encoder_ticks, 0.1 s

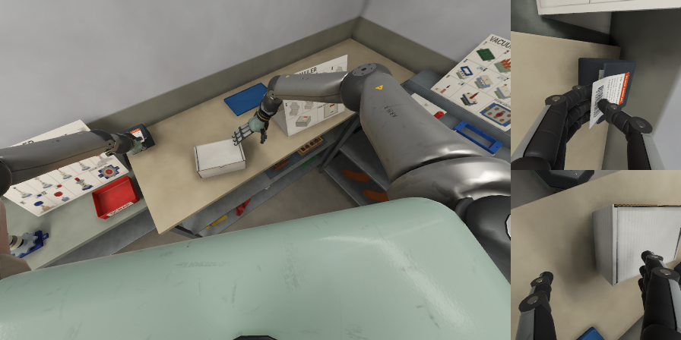R joints 82 18 -117 58 -43 28 44, 636 -79 99, -4 42 -90, -8 90 43, 126, tips 0 -76 145, 23 75 147, 0 74 147, -23 74 147. L joints 77 45 -121 65 -20 -23 -46, 732 473 86, 62 26 -74, 68 29 67, 2, tips 0 12 144, 23 -7 147, 0 -7 147, -23 -11 146. Torso joints 913. Base. Head -11 62. Camera 121 -10 770, 46 -9 -88, -18 -98 0
2984,2255,712,2704,1557,2368,2551,126,0,-76,145,23,75,147,0,74,147,-23,74,147,2929,2558,667,2782,1826,1783,1522,2,0,12,144,23,-7,147,0,-7,147,-23,-11,146,913,0,0,2048,1927,2752

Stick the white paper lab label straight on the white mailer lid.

2984,2254,712,2703,1557,2368,2551,126,0,-76,144,23,74,147,0,74,147,-23,74,147,2931,2560,668,2787,1824,1781,1522,0,0,9,145,23,-5,147,0,-4,147,-23,-6,146,913,0,0,2048,1927,2752
